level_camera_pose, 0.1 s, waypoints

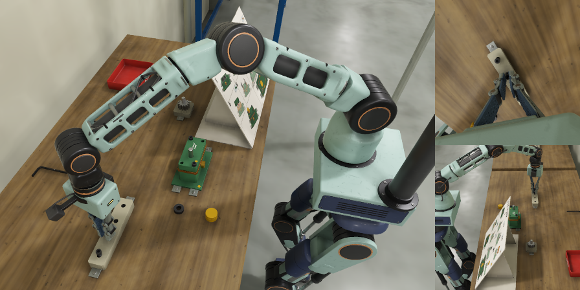R -243 763 436, -1 100 0, -88 -1 47, 10. Base. Camera 822, 3 72 69, 100 -3 0
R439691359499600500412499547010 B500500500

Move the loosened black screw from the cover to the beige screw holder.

R439691359499600500412499547022
